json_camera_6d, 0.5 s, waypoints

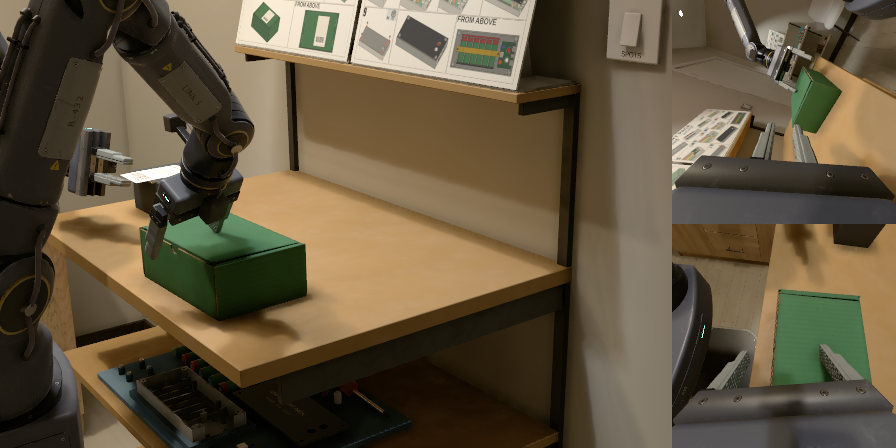R -214 17 1347, -31 65 69, 71 -33 62, 100. L -351 -86 1562, 75 20 -64, -14 98 15, 25. Base. Camera 1287, -3 -95 -30
{"right": {"position": [-0.214, 0.017, 1.347], "rotation": [-0.630, -0.689, 0.359, 0.711, -0.325, 0.624], "gripper": 0.100}, "left": {"position": [-0.351, -0.086, 1.562], "rotation": [-0.652, 0.023, -0.758, -0.138, 0.979, 0.149], "gripper": 0.025}, "base": [0.000, 0.000, 0.000]}

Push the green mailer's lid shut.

{"right": {"position": [-0.215, 0.018, 1.347], "rotation": [-0.627, -0.688, 0.365, 0.713, -0.320, 0.623], "gripper": 0.100}, "left": {"position": [-0.408, -0.111, 1.664], "rotation": [-0.498, 0.174, -0.850, -0.046, 0.973, 0.226], "gripper": 0.033}, "base": [0.000, 0.000, 0.000]}
